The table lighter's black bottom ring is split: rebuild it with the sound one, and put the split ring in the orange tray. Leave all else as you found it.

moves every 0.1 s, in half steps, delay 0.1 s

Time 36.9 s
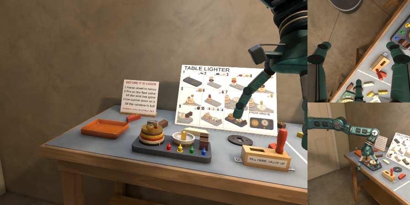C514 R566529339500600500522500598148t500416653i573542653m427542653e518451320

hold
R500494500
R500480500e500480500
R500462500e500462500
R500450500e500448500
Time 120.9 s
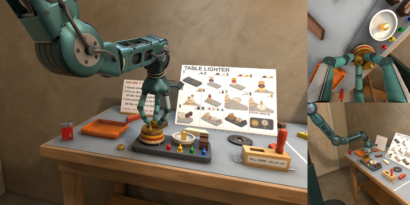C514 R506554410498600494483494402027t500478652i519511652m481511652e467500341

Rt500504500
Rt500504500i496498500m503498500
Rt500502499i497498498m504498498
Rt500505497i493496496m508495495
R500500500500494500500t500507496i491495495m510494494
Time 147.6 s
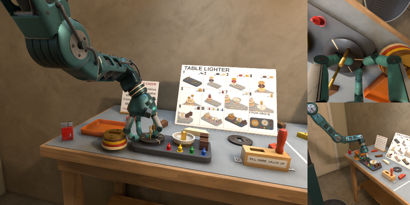C514 R495570407500600500403500525025t500477635i517510635m483510635e459497350

R500456498t500508497i491494494m509494494
R500456498i491494494m509494494
R500456500t500508496i491494494m509494494
R497452504t500509495i490493492m510493492
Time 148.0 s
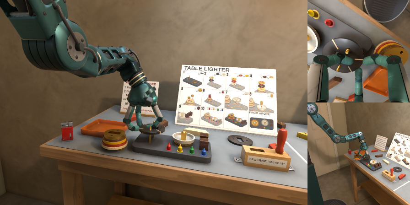C514 R495561407500600500403500525025t500477636i517510636m483510636e458498349

R490448511500498500500t500510495i489492492m511492492
R464450535500492502500i489492492m511492492
R439460558501484504500i489492492m511492492
R422472573501480506500i489492492m511492492
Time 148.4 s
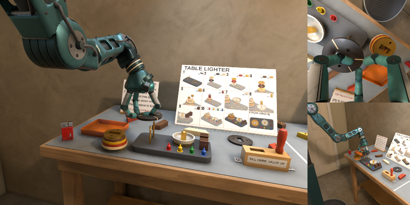C514 R489550413499600500402499520025t500477635i517510636m483510636e456496353

R417482579499480506500i489492491m511492492
R417488581499480504500i489492491m510492492
R422490573501482504500i489492491m510492491
R439492558501486504500i489492491m510492491
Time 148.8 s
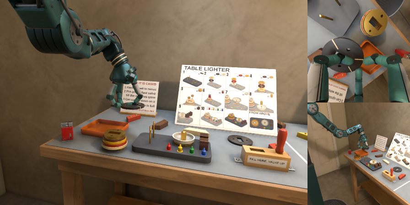C514 R472547429496600500400496506025t500477635i517510636m483510636e451488364

R458492540501490504500i489491491m510492491
R479496521502494502500i489491491m510492492
Ri489491491m510492492
R500500500i489491491m510492492
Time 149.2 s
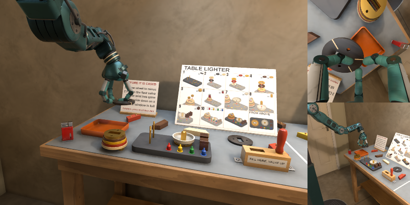C514 R466547434494600500400494501025t500477635i517510636m483510636e448484369

Ri490491491m510492491
R500500500i490491491m510491491
R500510500i490491491m510491492e500510500
R500526500i490491491m510491492e500526500
R500544500i490491491m510491492e500540500
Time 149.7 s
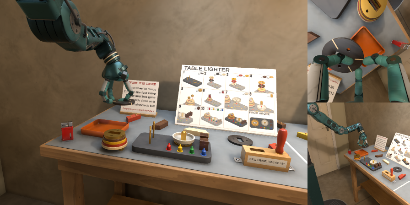C514 R467548434494600500400494501025t500477635i517510636m483510636e448486369

R500552500i490491491m510491492e500544502
R500552500i490490491m510491492e500544502
R500546500i490490491m510491492e500544500
R500532500i490490491m510491492e500544500
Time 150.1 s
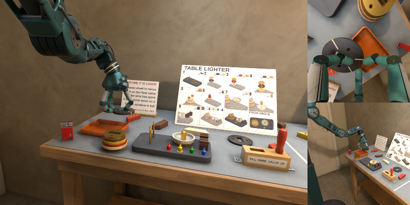C514 R467557434494600500400494501025t500477635i517510636m483510636e448493369

Ri490490491m510491492e500528500
Ri490490491m510491492
Ri490490491m510491492
Ri490490491m510491492
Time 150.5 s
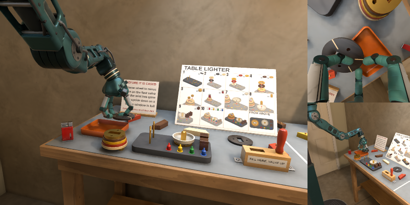C514 R467561434494600500400494501025t500477635i517510636m483510636e448499369

Ri490490491m510491492
R496502501i490490491m509491492
R482504501i490490491m509491492
R461508502i490490491m509491492
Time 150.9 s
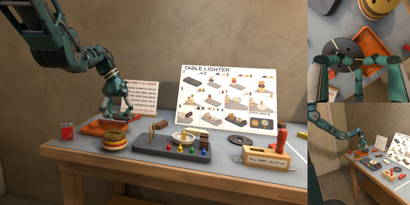C514 R465562435494600500400494501025t500477635i517510636m483510636e448499369

R439518505i490490491m509491492
R430530506i490490491m509491492
R451548505i490490491m509491492
R478558501i490490491m509490492
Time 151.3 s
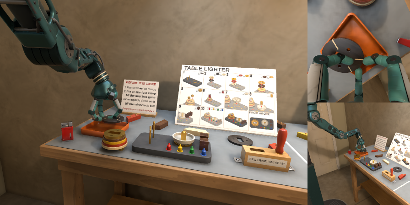C514 R453568435494600500400494501025t500477635i517510636m483510636e442496371

R496548499i490490491m509490492
R500528502i490490491m509490492
R502512500i490490491m509490492
R500504500i490490491m509490492
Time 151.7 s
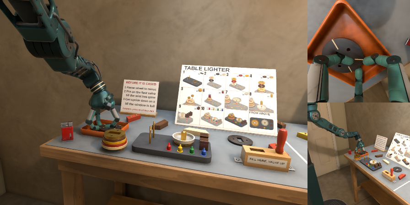C514 R453575436494600500400494501025t500477635i517510636m483510636e442493374

Ri490490491m509490492
Ri490490491m509490492
Rt500507497i493493494m506493495
Rt500502499i498498498m502498498
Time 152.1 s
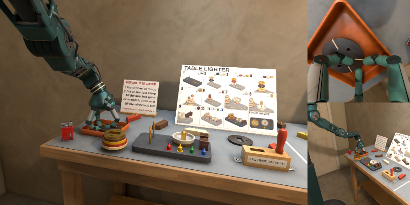C514 R453575436494600500400494501025t500477635i517510636m483510636e442493374

Rt500499500i501500500m499500500
Rt500499500i501501500m499501500
Rt500498499i502501500m498501500
Ri503501500m497502500
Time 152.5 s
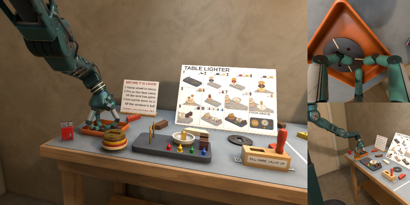C514 R453575436494600500400494501028t500475636i518511636m482510636e442493374

Rt500497500
Rt500500501i503502500m496502500
hold
hold
hold
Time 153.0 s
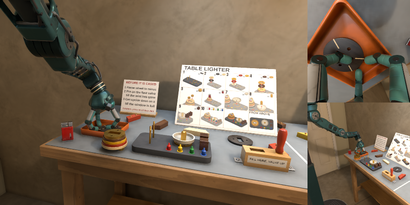C514 R453575436494600500400494501035t500474636i522513636m478513636e442493374

hold
R500498500
R500488500
R500474500
R500460498
R500454498
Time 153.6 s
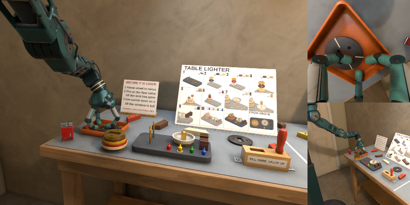C514 R453571436494600500400494501035t500474636i522513636m478513636e442496371

R500466498
R500478500
R500492500
hold
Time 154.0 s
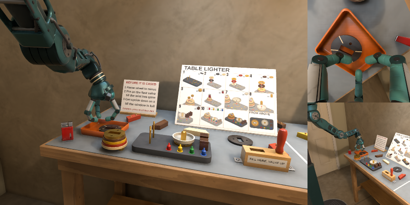C514 R453565435494600500400494501035t500474636i522513636m478513636e442497370

hold
hold
B500500499
B503500494
B507500483
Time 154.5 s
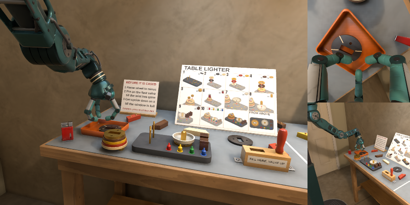C514 R453565435494600500400494501035t500474636i522513636m478513636e442497370

B512500470
R503502505 B517499458
B521499448
B525499439
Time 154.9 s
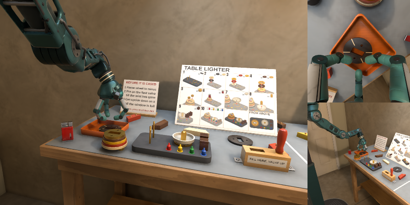C514 R467565439494600501401494510035t500474636i522513636m478513636e451497377

R502502500 B528498432
R502500498500502500500 B531498424
B532498420
B533497418
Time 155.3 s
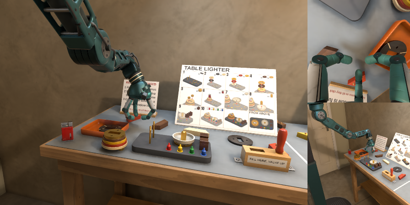C514 R497565444495600502405494531035t500474636i522513636m478513636e471497386

B534497416
B534497418
B533498422
B531498425
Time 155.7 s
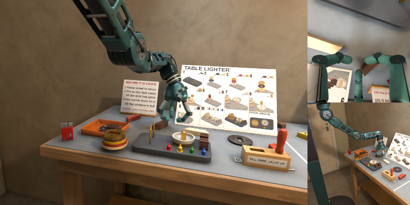C514 R534565441495600503415494552035t500474636i522513636m478513636e494497391

B529498430
B526498436
B522499447
B517499458
